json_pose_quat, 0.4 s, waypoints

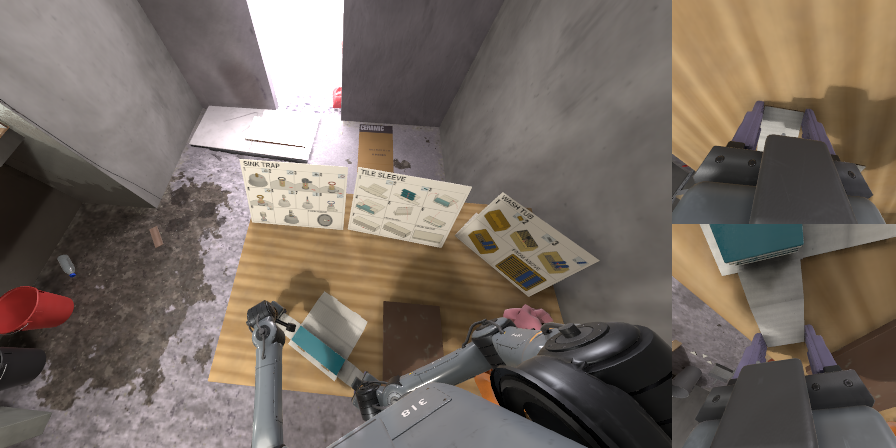R 10 -30 12, 0 0 -100, 48 -88 0, 56. L 349 159 13, 0 0 -100, 49 -87 0, 56. Base. Camera 213 -27 989, 36 -18 -91, -45 -89 0
{"right": {"position": [0.010, -0.030, 0.012], "rotation": [0.000, -0.968, -0.250, 0.000], "gripper": 0.056}, "left": {"position": [0.349, 0.159, 0.013], "rotation": [0.001, 0.968, 0.252, 0.000], "gripper": 0.056}, "base": [0.000, 0.000, 0.000]}

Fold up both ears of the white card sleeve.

{"right": {"position": [0.014, -0.028, 0.032], "rotation": [0.001, -0.968, -0.250, -0.001], "gripper": 0.051}, "left": {"position": [0.345, 0.157, 0.033], "rotation": [0.001, 0.968, 0.252, -0.001], "gripper": 0.051}}
